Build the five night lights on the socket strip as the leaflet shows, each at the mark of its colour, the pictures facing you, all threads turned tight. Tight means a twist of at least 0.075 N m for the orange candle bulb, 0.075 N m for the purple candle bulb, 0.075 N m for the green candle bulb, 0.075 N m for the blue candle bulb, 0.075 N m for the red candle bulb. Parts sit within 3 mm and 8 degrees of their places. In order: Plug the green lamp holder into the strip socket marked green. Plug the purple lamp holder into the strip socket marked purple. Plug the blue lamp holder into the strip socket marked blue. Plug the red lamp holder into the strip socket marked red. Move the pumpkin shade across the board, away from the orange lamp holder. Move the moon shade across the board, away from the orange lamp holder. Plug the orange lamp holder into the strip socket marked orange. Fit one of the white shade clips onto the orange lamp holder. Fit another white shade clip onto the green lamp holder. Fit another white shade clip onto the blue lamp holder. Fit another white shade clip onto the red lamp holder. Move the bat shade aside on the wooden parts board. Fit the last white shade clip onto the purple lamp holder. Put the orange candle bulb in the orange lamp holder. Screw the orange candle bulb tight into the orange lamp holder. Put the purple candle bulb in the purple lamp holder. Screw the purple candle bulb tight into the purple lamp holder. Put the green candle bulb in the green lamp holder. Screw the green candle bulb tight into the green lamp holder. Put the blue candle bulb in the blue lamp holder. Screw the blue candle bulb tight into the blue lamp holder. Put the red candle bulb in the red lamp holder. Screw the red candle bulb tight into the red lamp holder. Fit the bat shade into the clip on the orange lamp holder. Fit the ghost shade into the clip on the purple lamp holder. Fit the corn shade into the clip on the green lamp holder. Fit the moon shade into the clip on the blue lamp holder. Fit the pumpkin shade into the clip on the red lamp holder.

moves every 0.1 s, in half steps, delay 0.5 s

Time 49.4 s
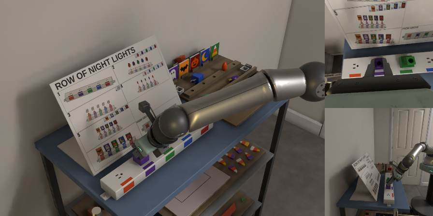C537 R483693451458581540569500572021e594627446

hold
R500502500
R502508499
R503508497497500499500
R505486496
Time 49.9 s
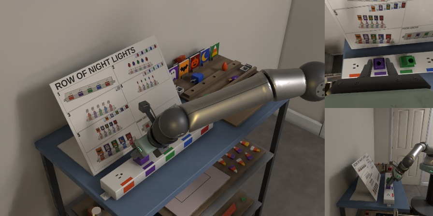C537 R483693451458581540569500572038e594627446

R508464499
R516450509499498498500
R524450523496498495500
R533456545495500493500
R541468566495500491500
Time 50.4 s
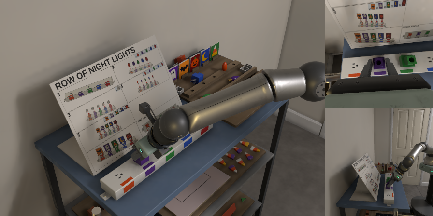C537 R483694451458581540569500572038e594627446

R544480586492498490500
R547490600490498491497
R547498604493498492500
R547500604495498491500
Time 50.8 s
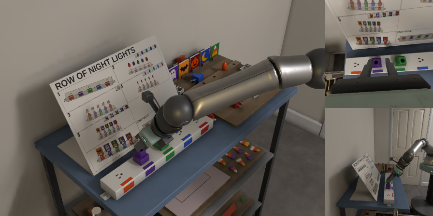C537 R486684453459583538569500573038e597617448

R544502603493500492500e528476573
R545502605493500492500e527484575
R546502607493498492500
R544504603493498492500
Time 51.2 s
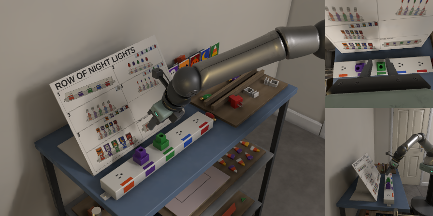C537 R494680468463587534568500573038e603604461

R543504606495500491500
R545506605495500491500
R545506605493498494500
R545506605493498494497
